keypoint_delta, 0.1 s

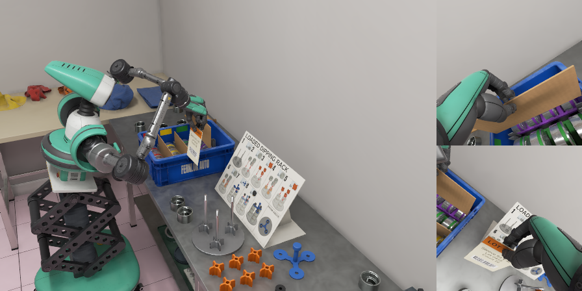R -78 735 1460, 1 100 -2, 89 0 45, 0, tips 15 40 124, 23 51 125, 7 52 125, -10 43 56, -22 42 51. L -78 821 1746, 15 99 6, -87 17 -46, 0, tips 15 -40 124, 24 -52 125, 6 -54 124, -10 -42 56, -22 -41 51. Base. Camera 1059, 1 49 87, 100 -1 0

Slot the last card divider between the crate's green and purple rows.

R500500500t504519492i498489495m499492496r500499500l501500501 L500535500499499500499499500t503482492i497509496m500507497r500500500l500500500 B500500500
